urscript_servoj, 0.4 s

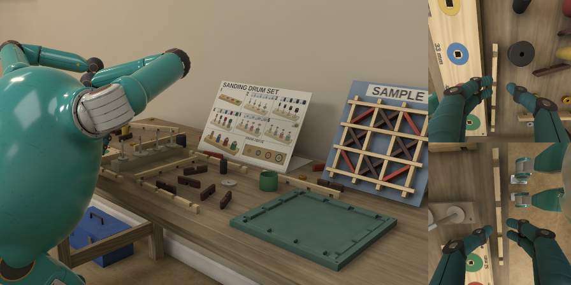R joints 133 19 -84 117 99 -76 -54, 247 103 857, 1 -1 -100, -100 0 -1, 22, tips 0 -20 146, 12 19 146, -12 19 146. L joints 125 103 -101 119 -79 78 35, 428 374 875, 0 1 -100, 100 -6 0, 23, tips 0 20 145, 12 -19 146, -12 -19 146. Torso joints 376. Base. Camera -543 -1194 1320, 70 66 -28, 69 -73 0
servoj([2.3285, 0.3268, -1.4633, 2.0504, 1.7360, -1.3235, -0.9488]) # right
rq_move(210) # right
set_thumb([0.000, -0.020, 0.146]) # right
set_index([0.012, 0.019, 0.146]) # right
set_middle([-0.012, 0.019, 0.146]) # right
servoj([2.1760, 1.8054, -1.7614, 2.0691, -1.3761, 1.3656, 0.6109]) # left
rq_move(209) # left
set_thumb([0.000, 0.020, 0.145]) # left
set_index([0.012, -0.019, 0.146]) # left
set_middle([-0.012, -0.019, 0.146]) # left
set_torso([0.376])
set_base([0.000, 0.000, 0.0000])

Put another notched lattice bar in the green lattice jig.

servoj([2.2471, 0.2887, -1.5477, 2.0367, 1.6211, -1.2672, -0.9269]) # right
rq_move(227) # right
set_thumb([0.000, -0.015, 0.145]) # right
set_index([0.012, 0.015, 0.146]) # right
set_middle([-0.012, 0.015, 0.146]) # right
